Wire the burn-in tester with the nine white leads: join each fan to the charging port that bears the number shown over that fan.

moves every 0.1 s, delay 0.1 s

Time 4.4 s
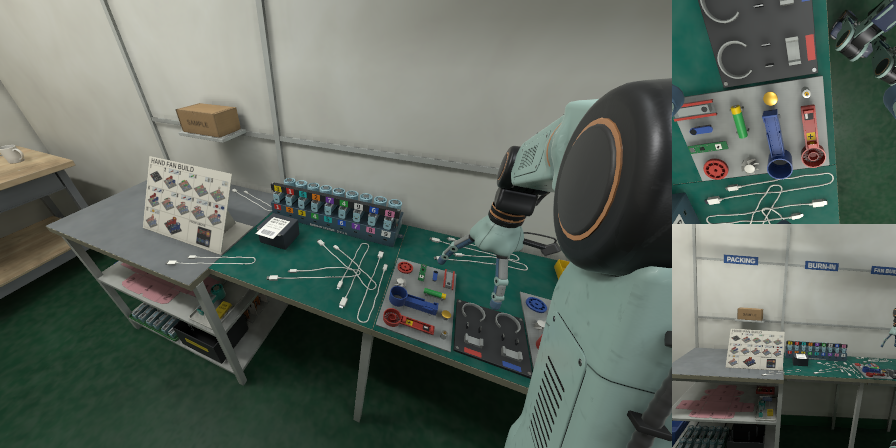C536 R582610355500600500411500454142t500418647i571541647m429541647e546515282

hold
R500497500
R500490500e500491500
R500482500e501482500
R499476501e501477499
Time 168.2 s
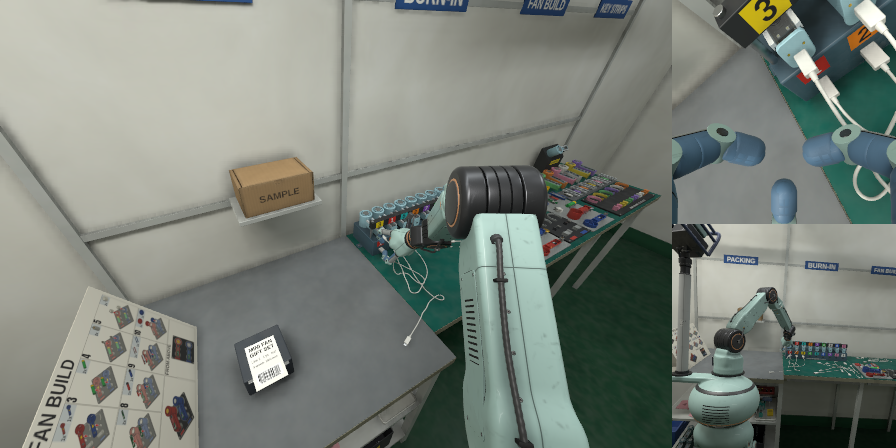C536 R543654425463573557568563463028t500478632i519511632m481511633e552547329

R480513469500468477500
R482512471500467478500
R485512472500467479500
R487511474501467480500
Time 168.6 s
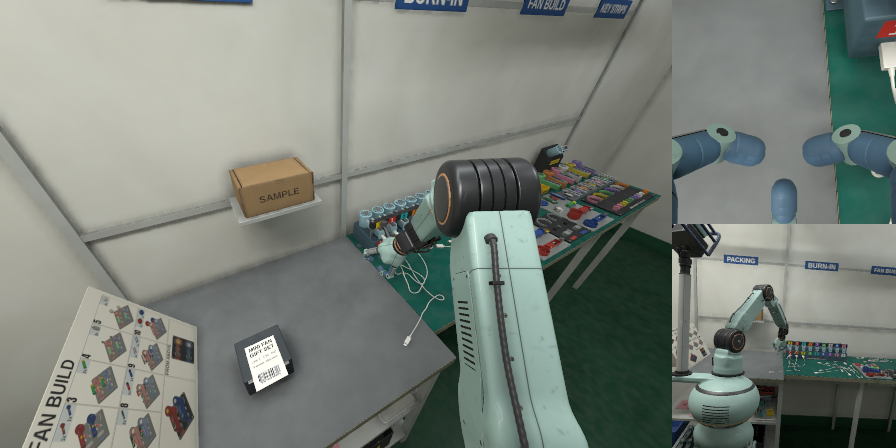C536 R535659411467586540594535504028t500478632i519511632m481511633e547543326

R489510476501467480500
R491509478502466481500
R493508480502466482500
R494507481502466482500
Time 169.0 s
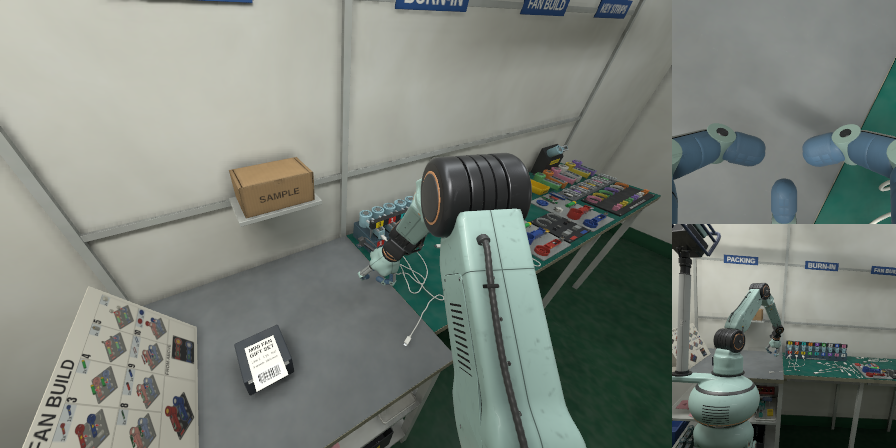C536 R531664401476593528585507552028t500478632i519511632m481511633e542541325

R494505484502466482500
R495504485502465483500
R495503487502465483500
R495501489503465484500
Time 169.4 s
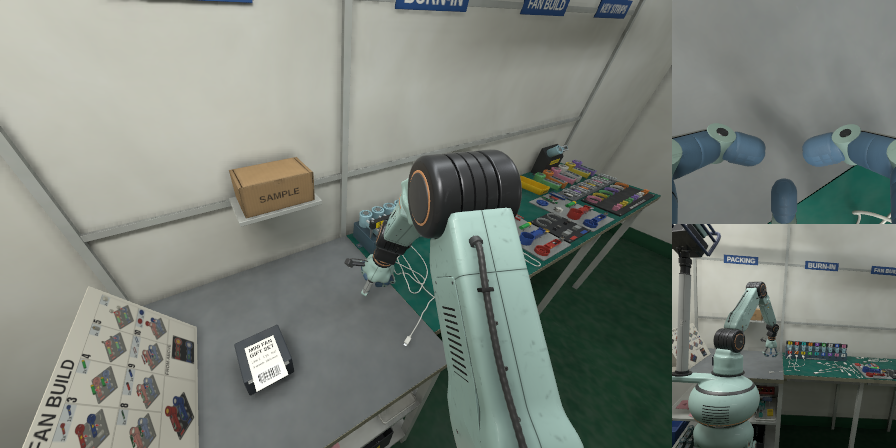C536 R528666394488597521547486587028t500478632i519511632m481511633e537539323

R495500491503465484500
R495499492502464484500
R494498494502465485500
R493498496502465485500
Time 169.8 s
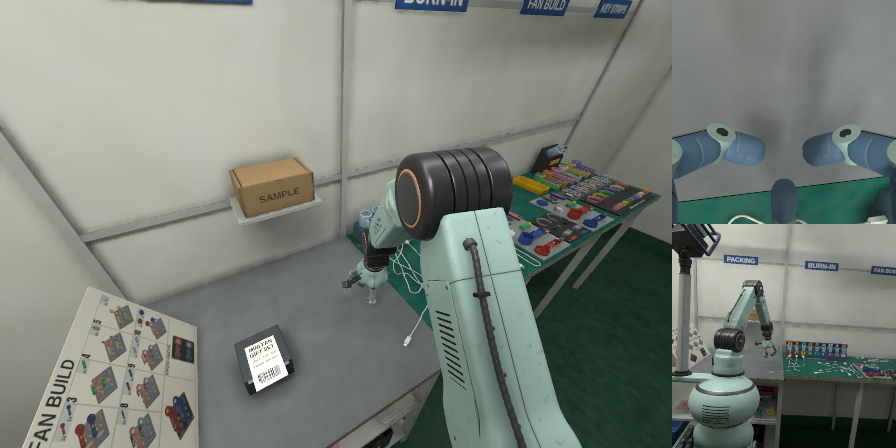C536 R526666390500597522491478597028t500478632i519511632m481511633e532538320

R492497497503464485500
R491496498503464486500
R489495498502464486500
R487495499502464486500
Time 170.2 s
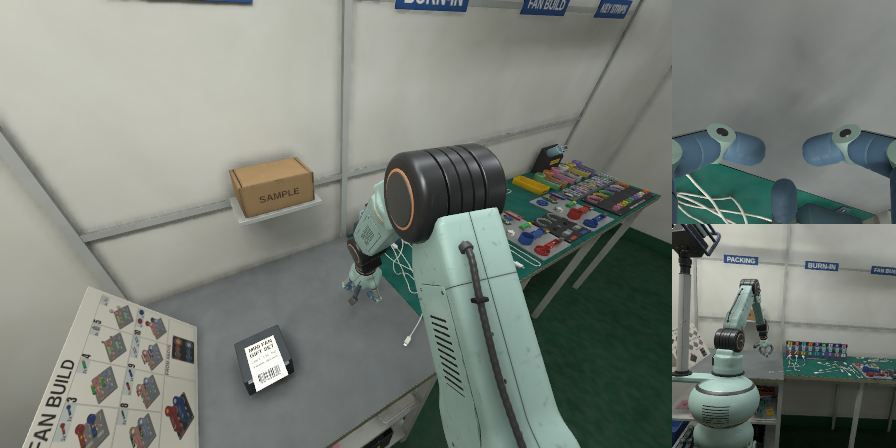C536 R523664389507596528438482576028t500478632i519511632m481511633e528536317

R486495499502464486500
R484494499503464486500
R483494499503464486500
R482494499502464486500
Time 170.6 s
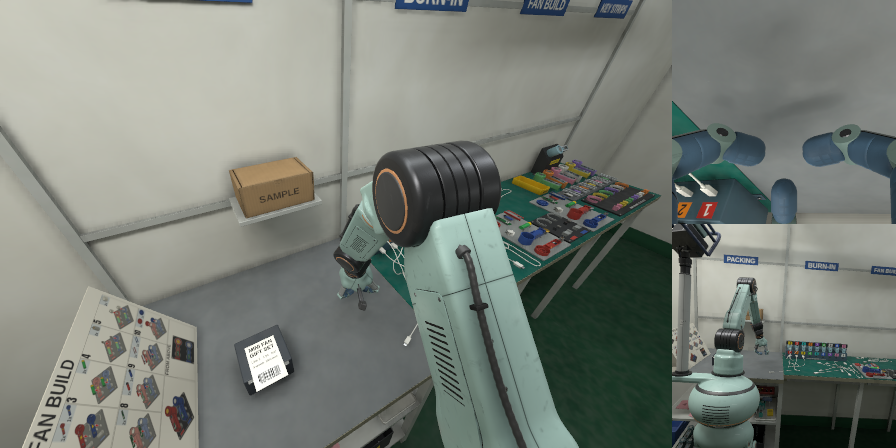C536 R516662389509593537405498531028t500478632i519511632m481511633e525534314

R480494498502464486500
R478494497503464487500
R477494496503464487500
R476494495503464486500
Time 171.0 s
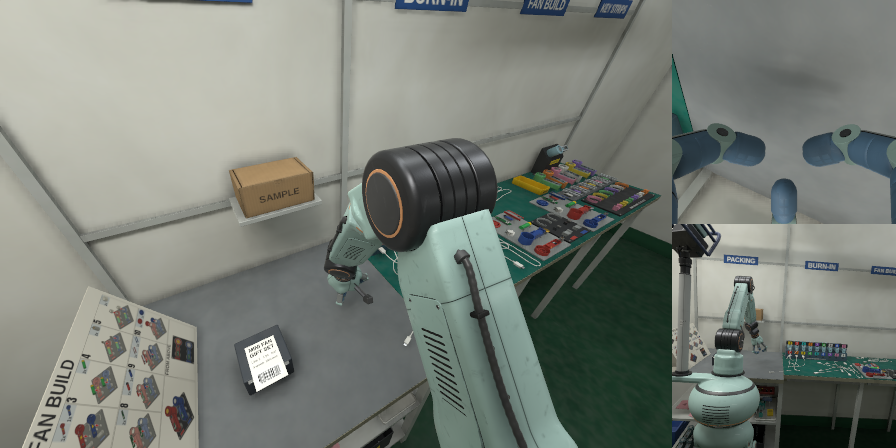C536 R507659388506589544404518477028t500478632i519511632m481511633e522533311

R475494494503464486500
R474495493503464487500
R474495492504464487500
R473495489504464486500
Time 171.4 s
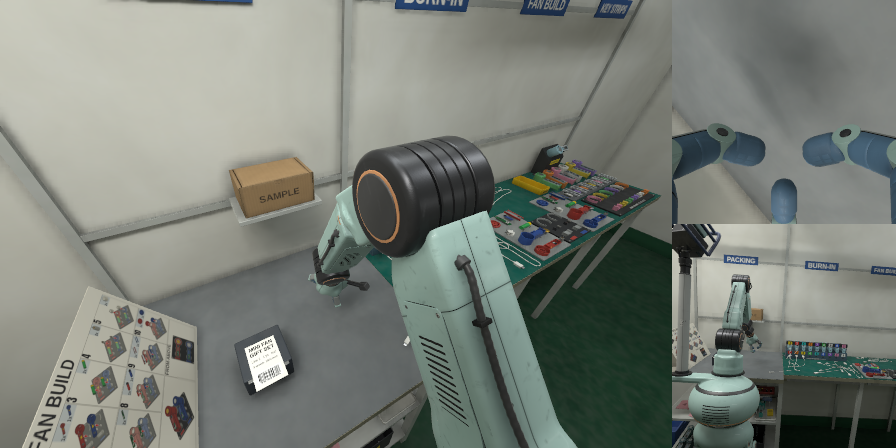C536 R495657385498587550436537433028t500478632i519511632m481511633e519531308

R473495487504464486500
R473496486504464487500
R473496485504464487500
R476497485504468488500
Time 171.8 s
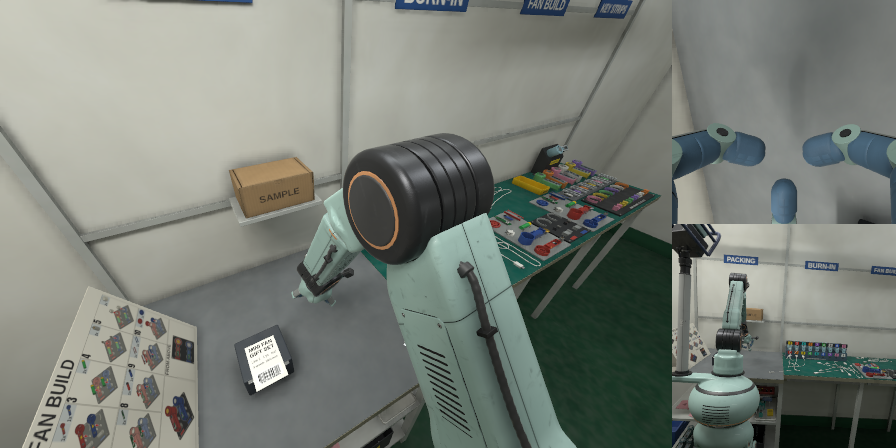C536 R483655379488585551489550414028t500478632i519511632m481511633e517530305

R480498486504472490500
R485498489503479493500
R490498492502486495500
R495499496501493497500
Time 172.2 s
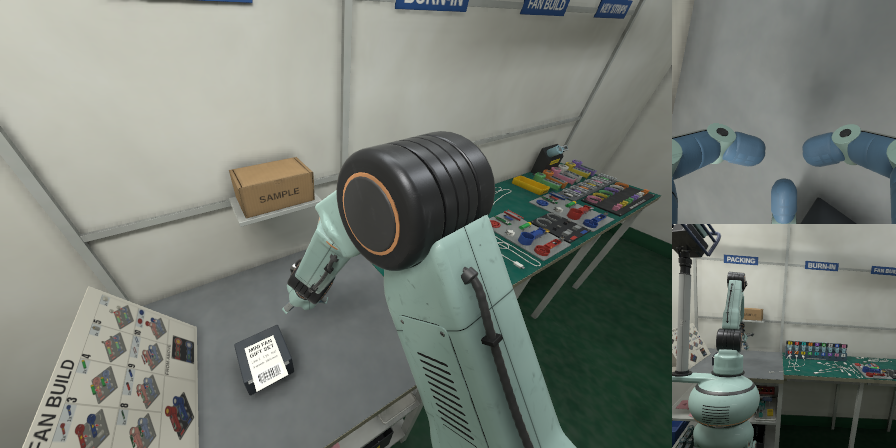C536 R475654373481585550528553420028t500478632i519511632m481511633e516529302

hold
hold
hold
B497498500
B490492501
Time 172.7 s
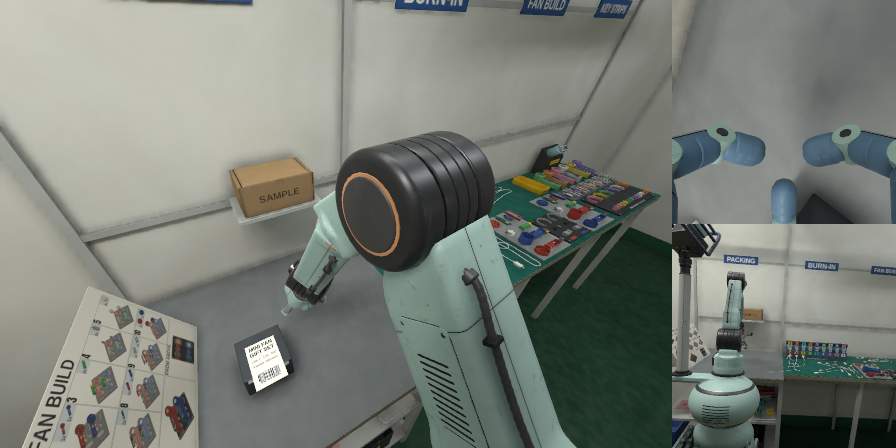C536 R475654373480585549532553421028t500478632i519511632m481511633e516528301

B481485503
B471478504
B464472504
B460469505
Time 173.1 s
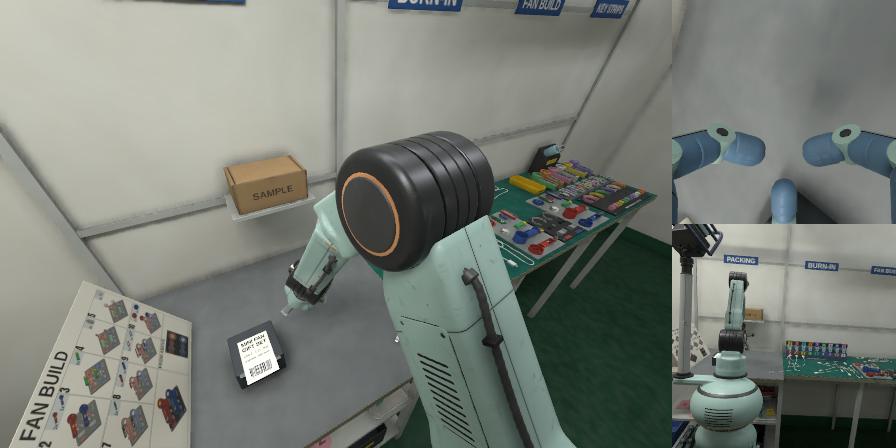C536 R475654373480585549532553421028t500478632i519511632m481511633e516528301

B459468505
B461470505
B467474504
B475480503
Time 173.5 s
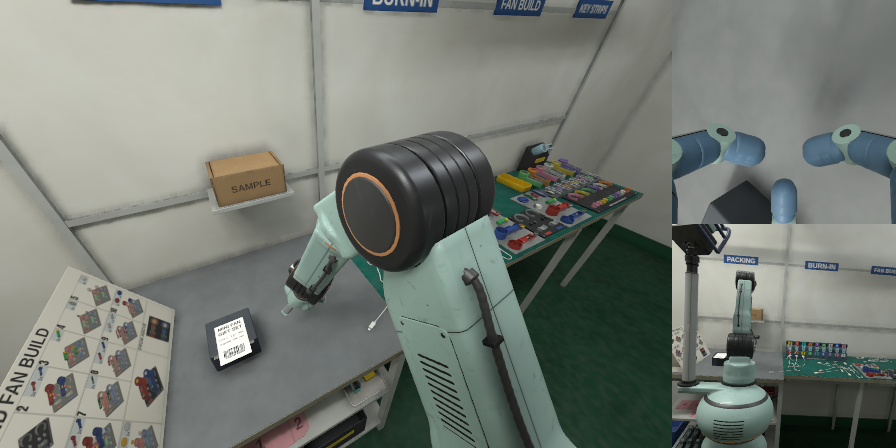C536 R474654373480585549531553421028t500478632i519511632m481511633e515528302

B485488502
hold
B500499500
B501497501
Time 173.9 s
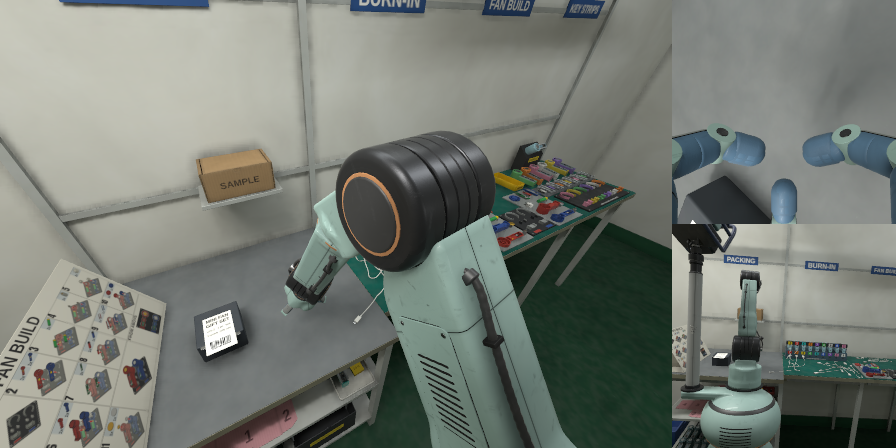C536 R474654373480585549531553421028t500478632i519511632m481511633e515528302

B499493501
B498490502
B498487502
B499484502
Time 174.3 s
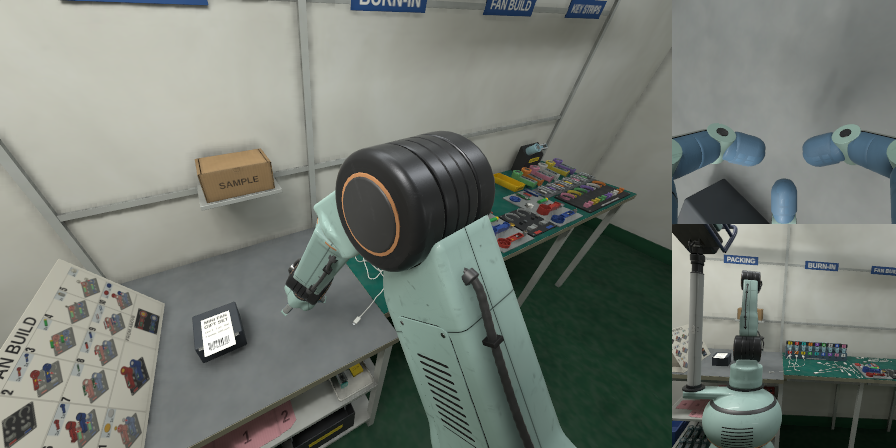C536 R475654373480585549531553421028t500478632i519511632m481511633e515528302

B498482502
B498480503
B498477504
B498475504
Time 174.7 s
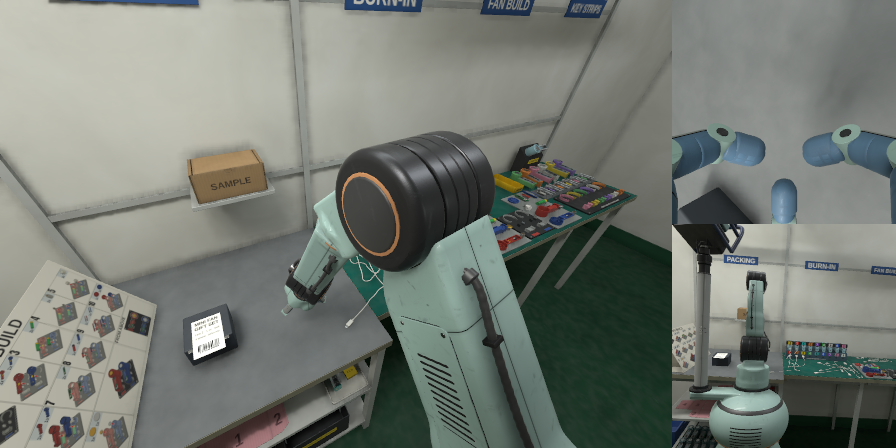C536 R475654373480585549531553421028t500478632i519511632m481511633e516528301

B497473504
B497471505
B497469505
B497467505
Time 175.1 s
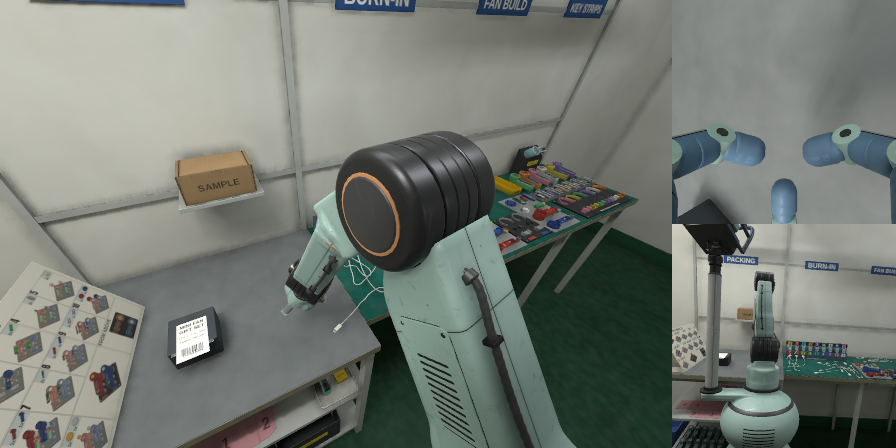C536 R475654373480585549532553421028t500478632i519511632m481511633e516528302

B497466505
B497464506
B497464506
B497462506
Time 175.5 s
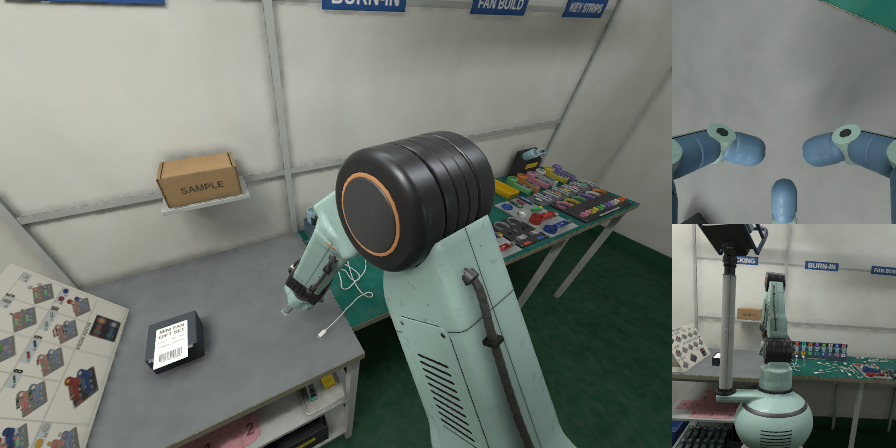C536 R475654373480585549531553421028t500478632i519511632m481511633e516528302

B497462506
B496461506
B496460506
B496461506
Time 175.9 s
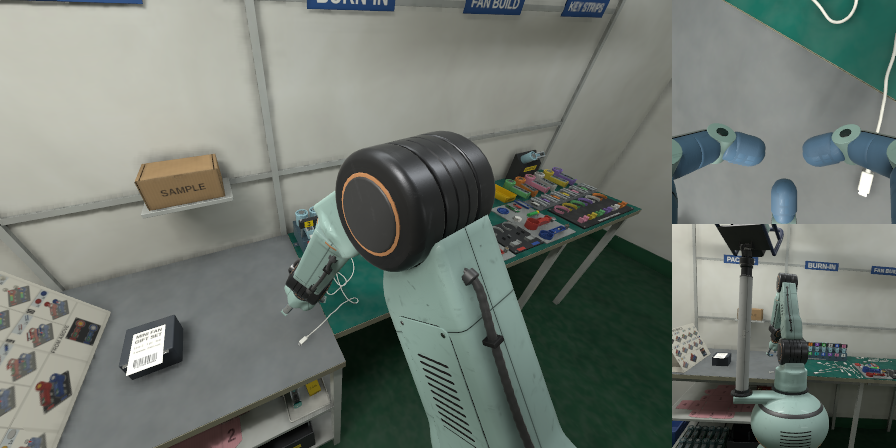C536 R475654373480585549532553421028t500478632i519511632m481511633e516528301

B497461506
B497461506
B496461506
B496461506
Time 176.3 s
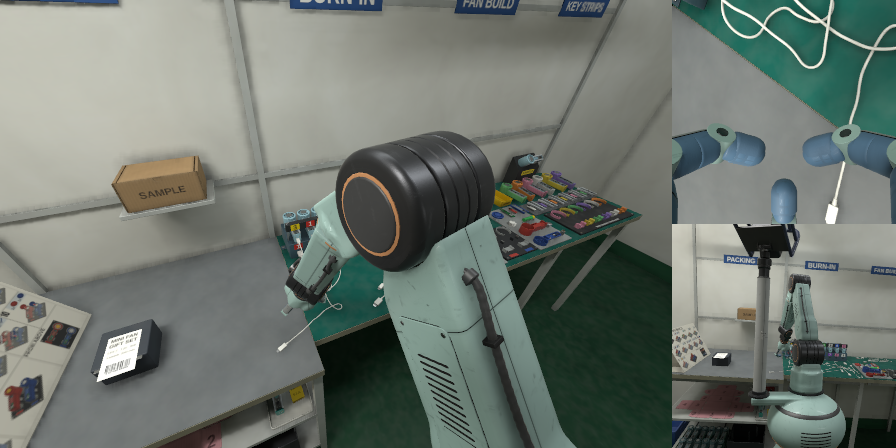C536 R475654373480585549532553421028t500478632i519511632m481511633e516528302

B497462506
B497463506
B497464505
B497465505
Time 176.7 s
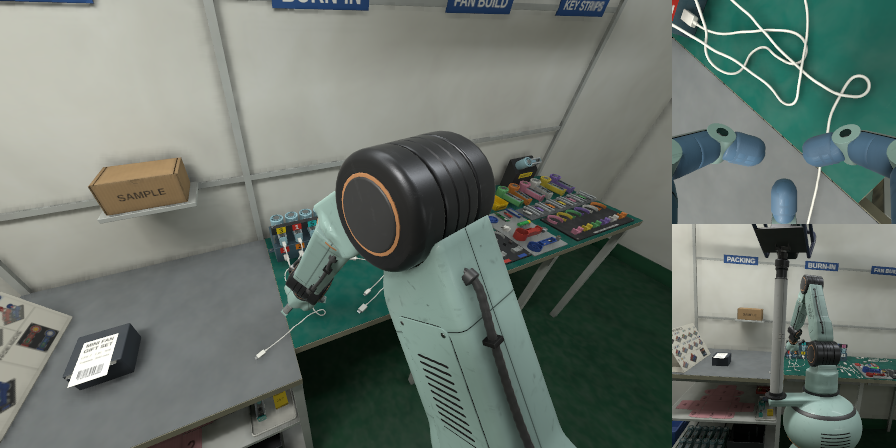C536 R475654373480585549531553421028t500478632i519511632m481511633e515528301

B497467505
B497469505
B497471505
B497473504
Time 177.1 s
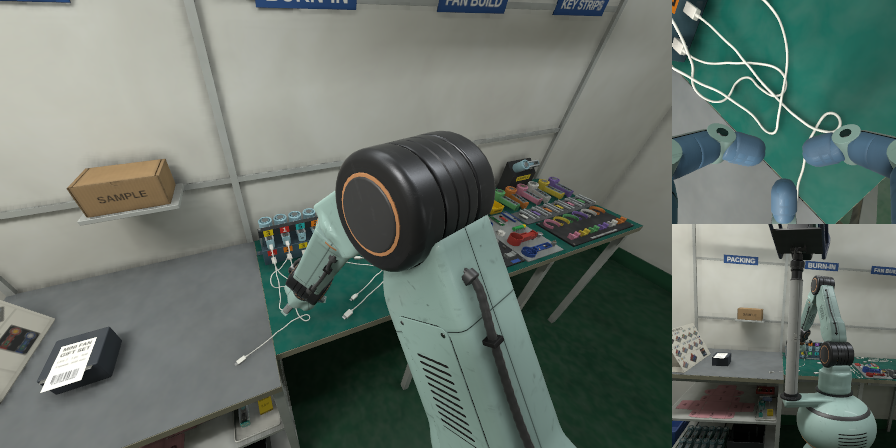C536 R475654373480585549531553421028t500478632i519511632m481511633e515528301

B498475504
B498477504
B498479503
B498481502
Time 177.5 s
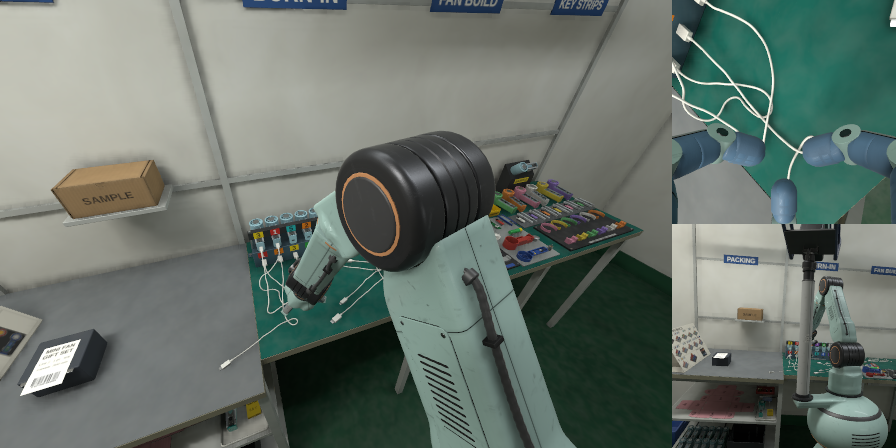C536 R474654373480585549531553421028t500478632i519511632m481511633e515528301

B499484502
B499487502
B499490502
B499493502
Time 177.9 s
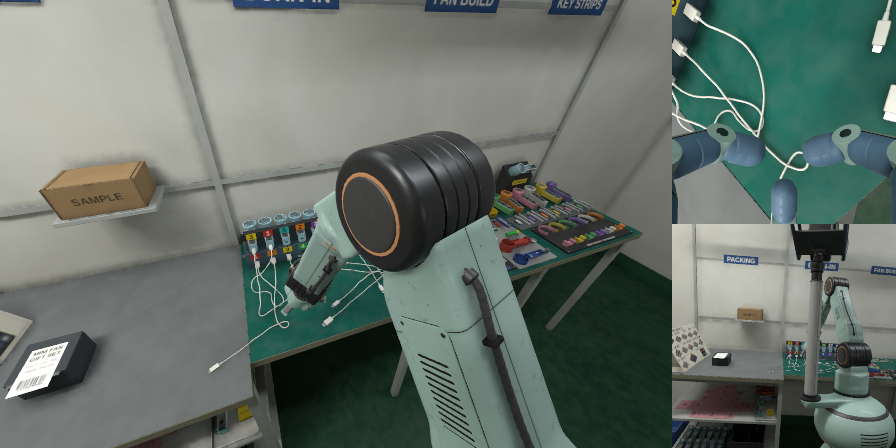C536 R474654373480585549531553421028t500478632i519511632m481511633e515528301

B499495501
hold
B500498500
B501497500
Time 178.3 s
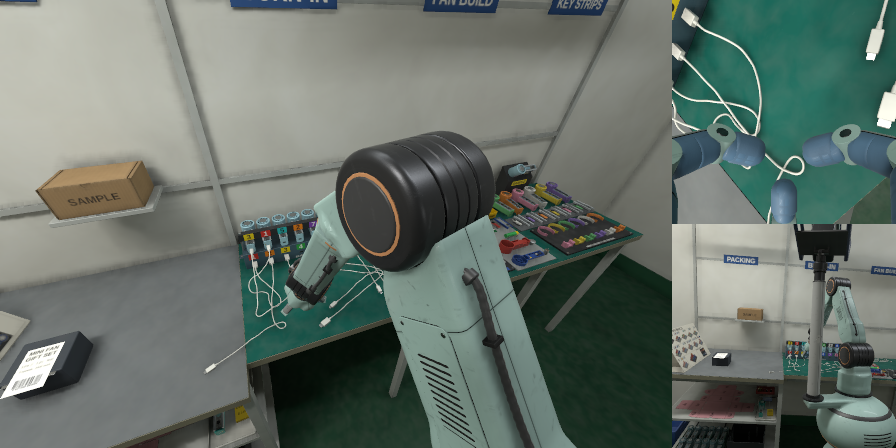C536 R474654373480585549531553421028t500478632i519511632m481511633e515528301

B502493501
B502490502
B503487502
B503484502
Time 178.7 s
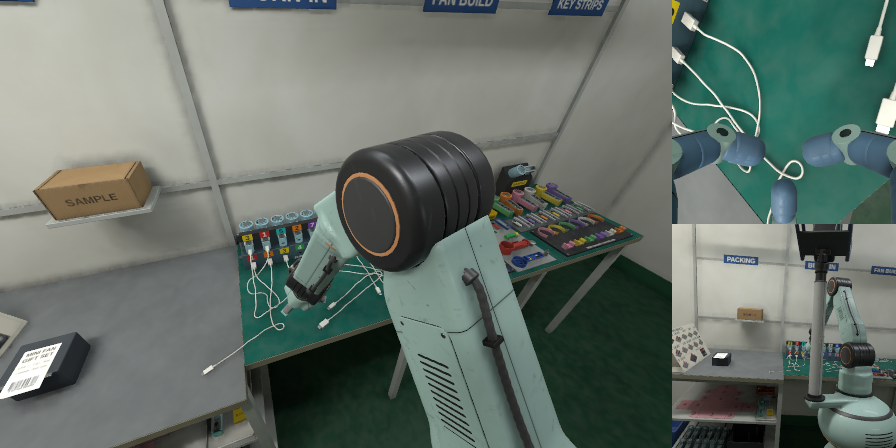C536 R475654373480585549531553421028t500478632i519511632m481511633e516528301

B504481502
B505478503
B505475504
B505473504
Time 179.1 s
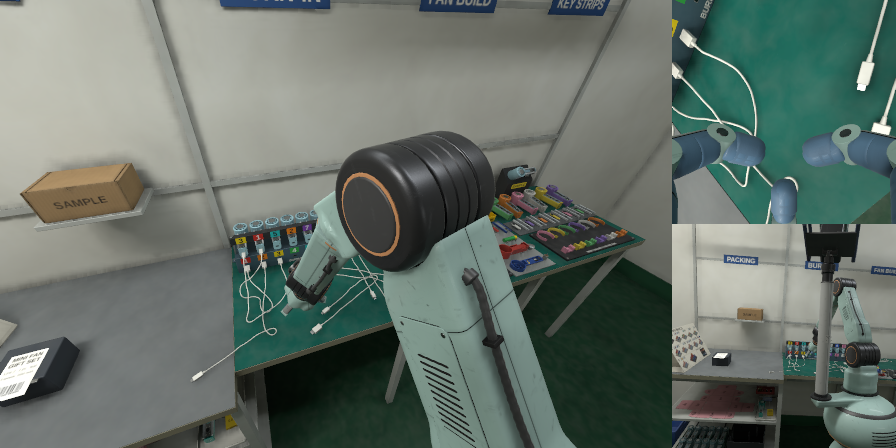C536 R475654373480585549531553421028t500478632i519511632m481511633e516528302

B506471504
B506470504
B507468504
B507466504
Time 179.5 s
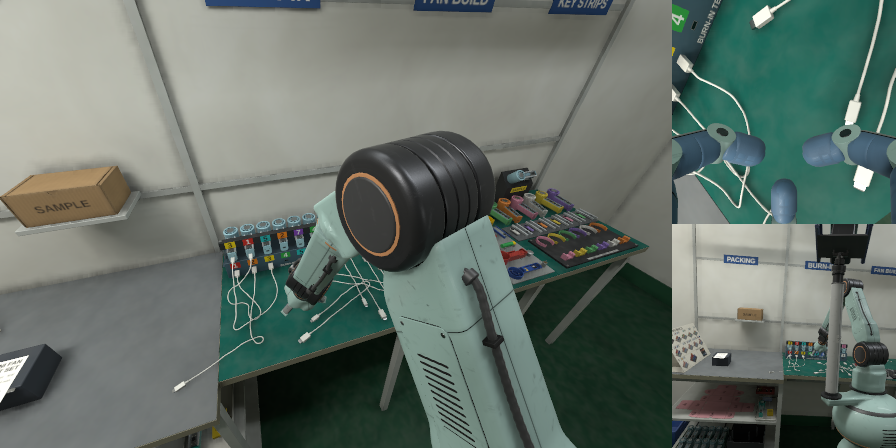C536 R475654373480585549531553421028t500478632i519511632m481511633e516528302

B507464505
B508463505
B508462505
B508462505
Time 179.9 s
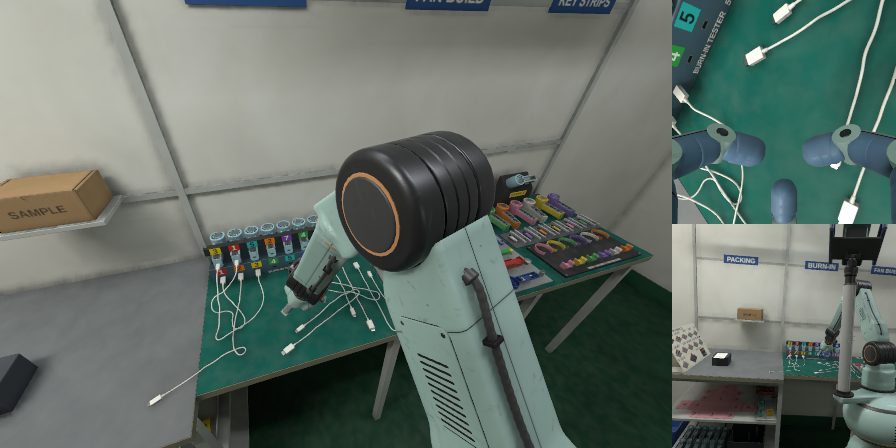C536 R475654373480585549531553421028t500478632i519511632m481511633e515528302

B508461506
B508460506
B508460506
B508461505
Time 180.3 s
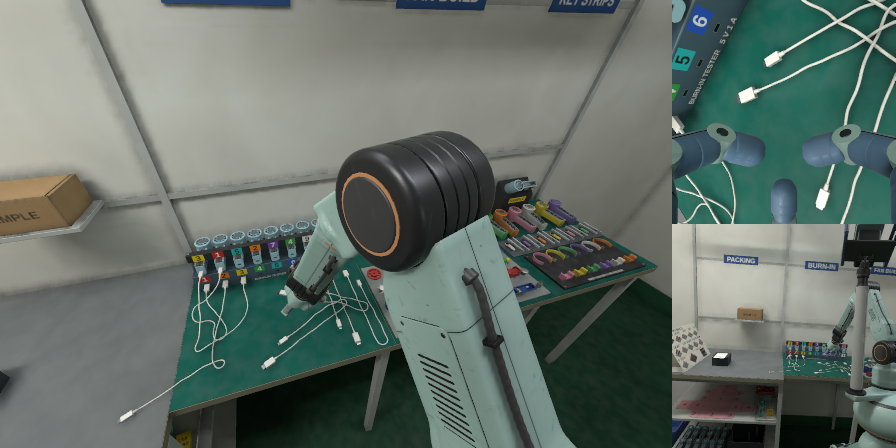C536 R475654373480585549531553421028t500478632i519511632m481511633e516528302

B508462505
B508462505
B508462505
B508463505
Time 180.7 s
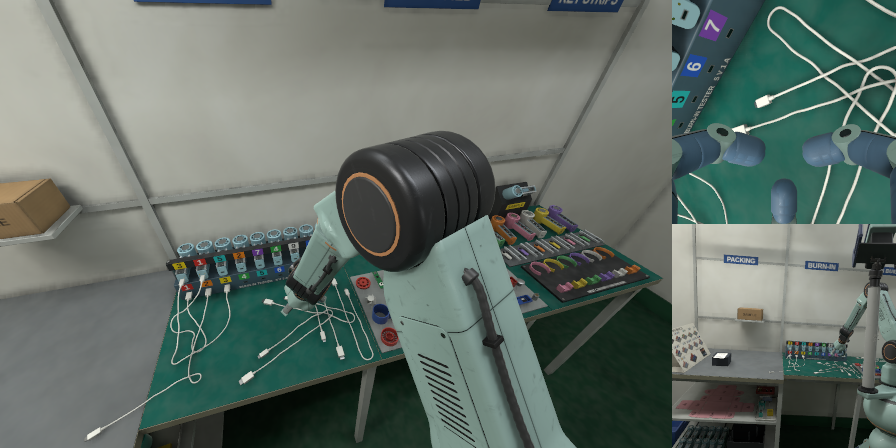C536 R475654373480585549531553421028t500478632i519511632m481511633e516528302

B507466505
B507467505
B507469504
B506471504
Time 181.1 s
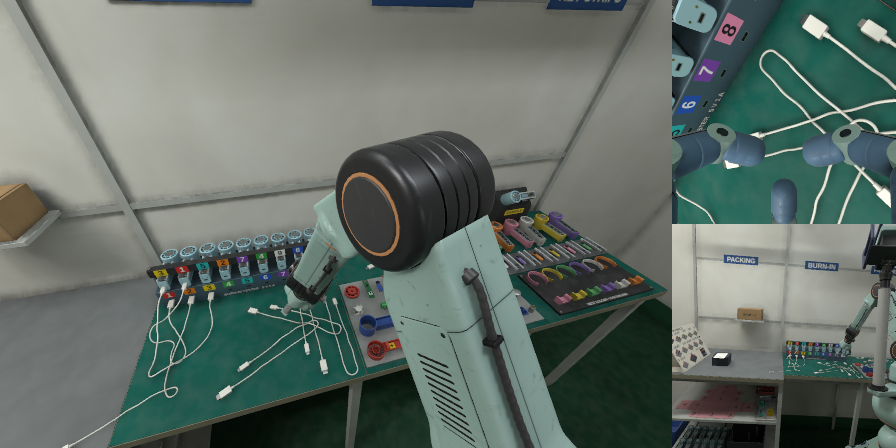C536 R475654373480585549531553421028t500478632i519511632m481511633e516528302

B505473504
B505475504
B505477503
B504480502
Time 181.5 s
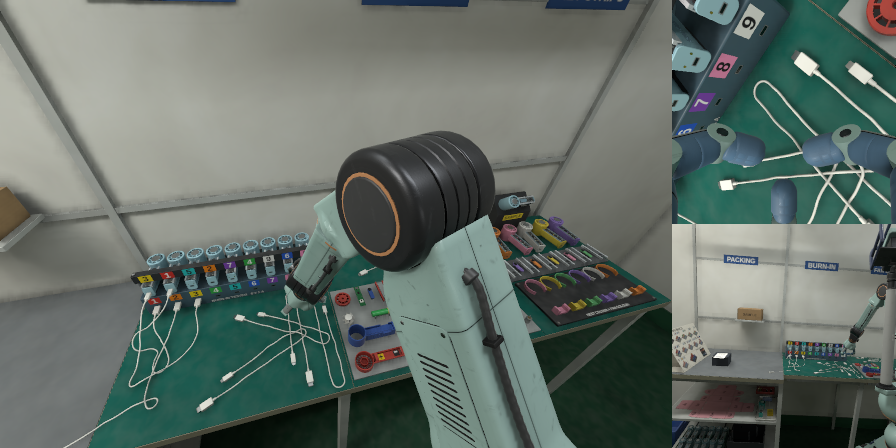C536 R475654373480585549531553421028t500478632i519511632m481511633e515528302

B503483502
B503486502
B503489502
B502492501
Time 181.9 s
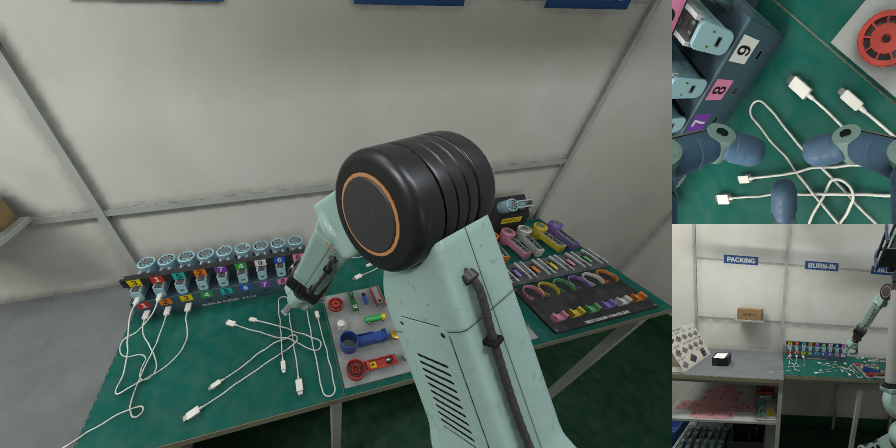C536 R475654373480585549531553421028t500478632i519511632m481511633e515528302

B501495501
hold
hold
hold
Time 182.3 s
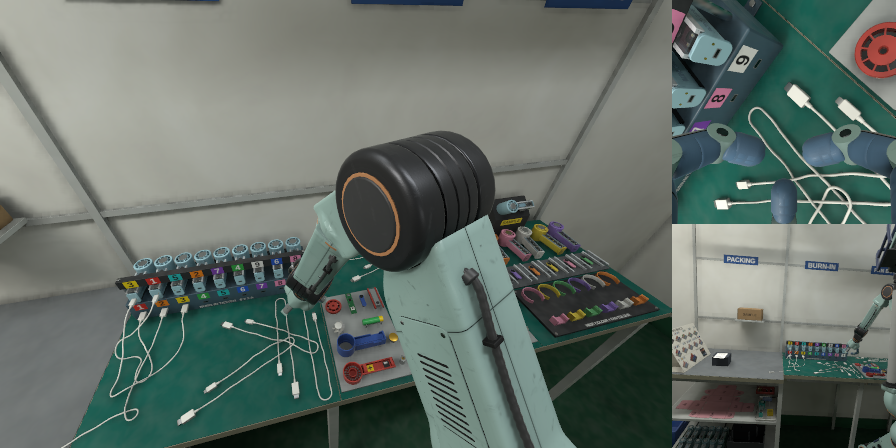C536 R474654373480585549531553421028t500478632i519511632m481511633e515528301

hold
hold
R503503501
R506506502
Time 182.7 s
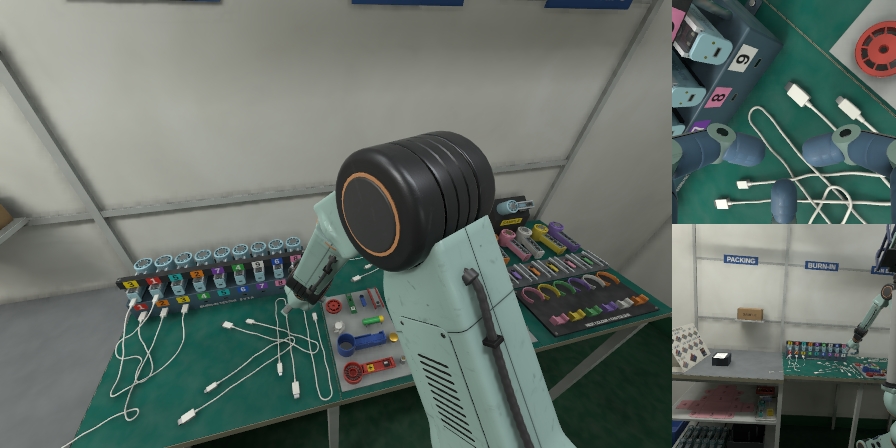C536 R475654373480585549531553421028t500478632i519511632m481511633e516528301

R510509503501500499500
R513512503
R513514502500500500500
R511514502
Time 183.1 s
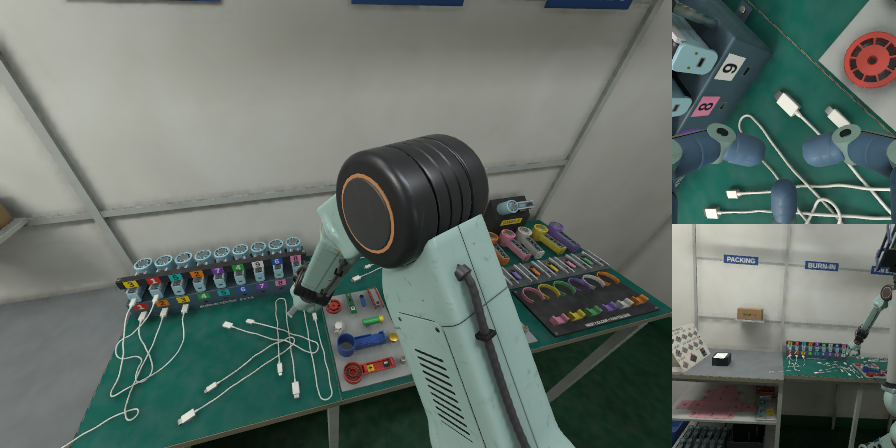C536 R479658374481585550532553422028t500478632i519511632m481511633e516530304

R507513503500500501500
R503512503
R501508502
hold
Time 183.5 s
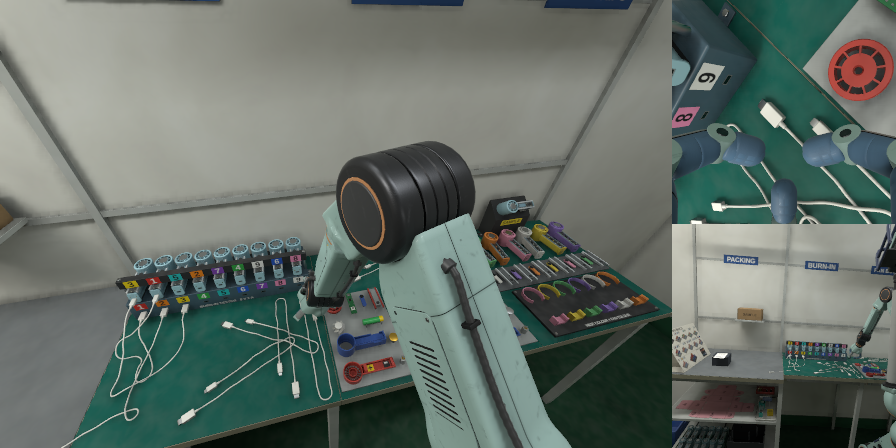C536 R482663375480585550532553421028t500478632i519511632m481511633e515533308

hold
hold
R497504503t500503499i497498498m503498498
R494509505499502500500t500510495i488493492m513493492
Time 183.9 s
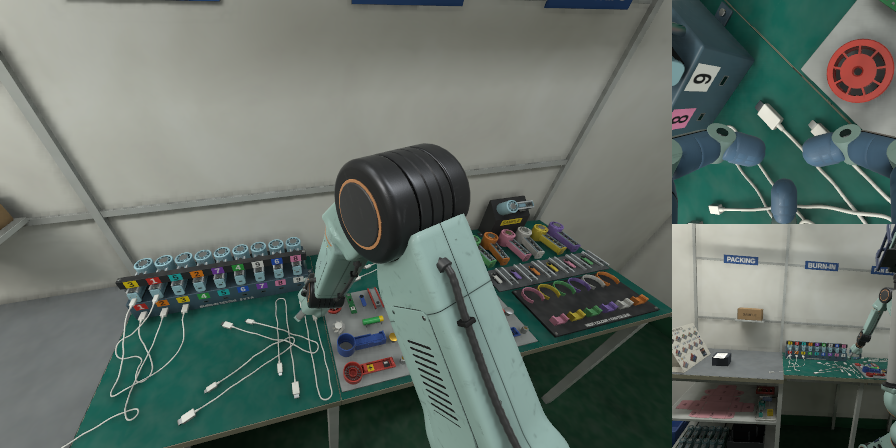C536 R482664375480585550531553422028t500478632i519511632m481511633e515534309

R491515508499503500500t500504499i496497498m505497498
R489518511500504500500t500510495i488493492m513493492
R487522513500504500500t500499501i500500502m500500502
R486525513500504500500t500506497i492495496m508495495
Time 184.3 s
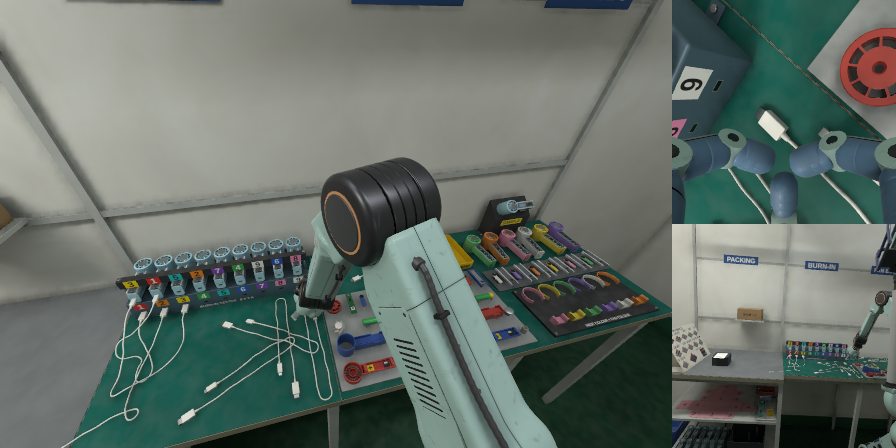C536 R478671379483585550528553420007t500487629i510505627m491505627e511539313

R489524511500504500500t500494504i507504506m492504506
R493520508i507504505
R496515505
R498510502
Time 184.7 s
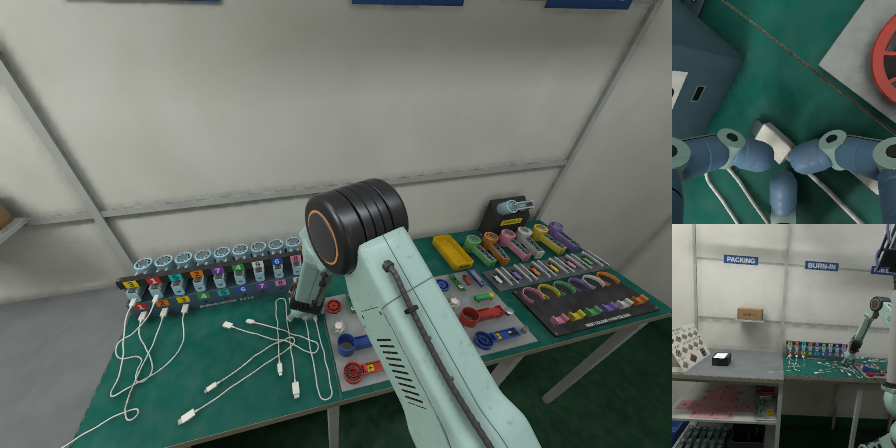C536 R474681383485585550524552418016t500483632i513507631m487507631e506548319

R499505500t500500501i502503502
R500504500
Ri501504502m498502501
Ri501505502m498503502
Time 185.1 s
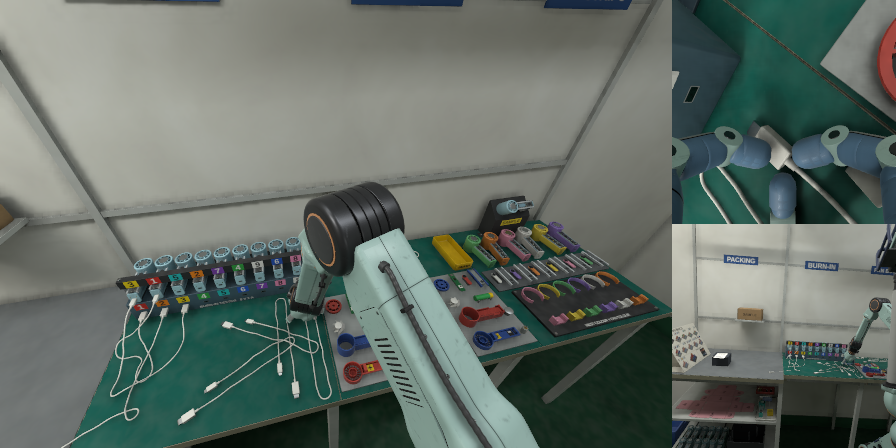C536 R474682384485585550525552418017t500482633i515506632m486507631e505550320

hold
R500502500i502506502
R500500500t500506500i496501502m502500502
Ri496500501m503499501
Ri495498500m504498500
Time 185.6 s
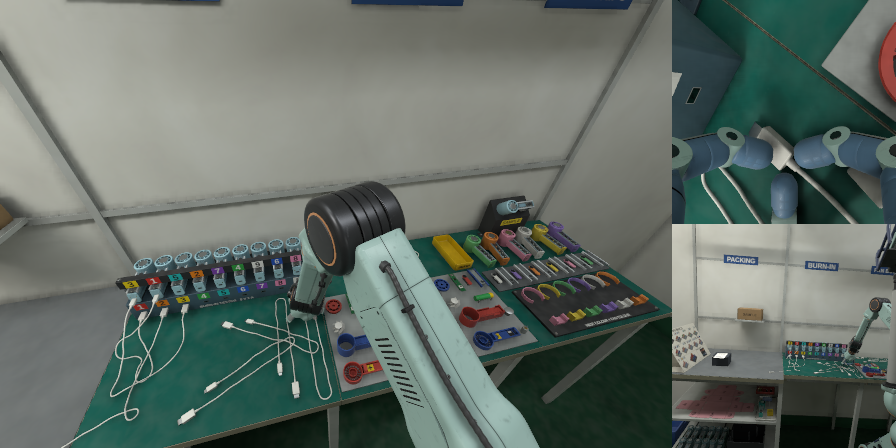C536 R474681384485585550525552418016t500485633i514507633m486508633e505550320

Rt500505500i494498500m505497500
Rt500505500i495498500
Rt500505500i495498500m505498500
Rt500500499i498499499m501499499
